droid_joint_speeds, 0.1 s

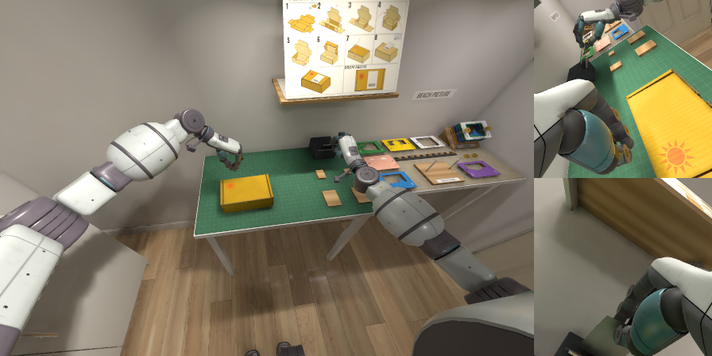R joints 25 47 -17 97 -61 -19 107, 799 -436 147, 85 -2 -53, 53 -1 85, 0, tips 22 49 152, 30 66 154, 6 68 154. L joints 76 33 -62 84 90 -69 -47, 740 55 127, 0 0 -100, -6 100 0, 0, tips 21 -52 153, 30 -66 155, 6 -64 154. Torso joints 516. Base. Head -9 49. Camera 167 -12 686, 65 -10 -75, -15 -99 0

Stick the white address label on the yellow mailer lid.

[-0.03, 0.25, -0.29, 0.42, 0.36, -0.47, -0.21, 1.00, 0.000, 0.000, 0.000, 0.000, 0.000, 0.000, 0.000, 0.000, 0.000, 0.00, -0.01, 0.00, -0.02, 0.00, 0.00, -0.01, 1.00, 0.000, 0.000, 0.000, 0.000, 0.000, 0.000, 0.000, 0.000, 0.000, 0.002, 0.000, 0.000, 0.00, 0.00, 0.00]
